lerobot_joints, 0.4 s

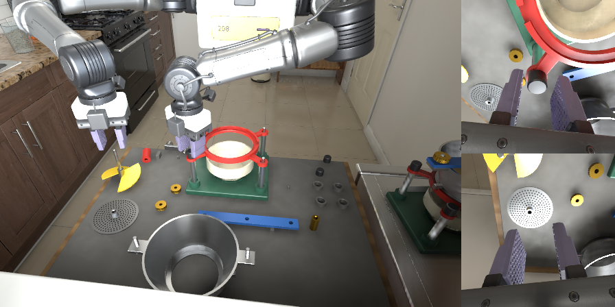R joints 94 48 -104 101 -89 78 -142, 529 -257 199, 0 0 -100, -26 97 0, 34. L joints 90 2 -106 87 91 -74 55, 475 -94 155, 0 0 -100, 50 87 0, 34. Torso joints 417. Base. Camera 1001 64 549, -79 -9 -61, -12 99 0
{"right_j1.pos": 94.3, "right_j2.pos": 48.1, "right_j3.pos": -104.5, "right_j4.pos": 101.5, "right_j5.pos": -89.5, "right_j6.pos": 78.3, "right_j7.pos": -142.1, "right_grip.pos": 36, "left_j1.pos": 90.2, "left_j2.pos": 1.7, "left_j3.pos": -106.0, "left_j4.pos": 86.8, "left_j5.pos": 90.9, "left_j6.pos": -73.8, "left_j7.pos": 54.9, "left_grip.pos": 36, "t1.pos": 416.7, "forward.pos": 0.0, "left.pos": 0.0, "turn_left.pos": 0.0}

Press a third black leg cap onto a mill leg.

{"right_j1.pos": 94.5, "right_j2.pos": 48.1, "right_j3.pos": -104.4, "right_j4.pos": 101.6, "right_j5.pos": -89.3, "right_j6.pos": 78.5, "right_j7.pos": -142.0, "right_grip.pos": 36, "left_j1.pos": 94.4, "left_j2.pos": 12.3, "left_j3.pos": -106.0, "left_j4.pos": 100.8, "left_j5.pos": 91.6, "left_j6.pos": -74.6, "left_j7.pos": 63.7, "left_grip.pos": 42, "t1.pos": 413.9, "forward.pos": -0.1, "left.pos": 0.0, "turn_left.pos": 0.0}
